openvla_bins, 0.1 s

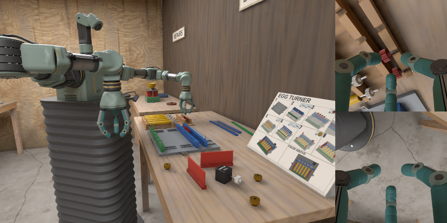R -185 74 740, 2 98 20, 15 20 -97, 37, tips 0 -26 146, 23 13 147, -23 13 147. L 133 2 1486, 2 98 21, 97 -7 23, 34, tips 0 25 147, 22 -13 147, -22 -12 147. Base. Camera 387, -2 -98 -21

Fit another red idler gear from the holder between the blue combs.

128 128 128 128 128 128 65 128 128 128 128 128 128 128 128 128 128 128 128 128 128 128 63 128 128 128 128 128 128 128 128 128 128 128 128
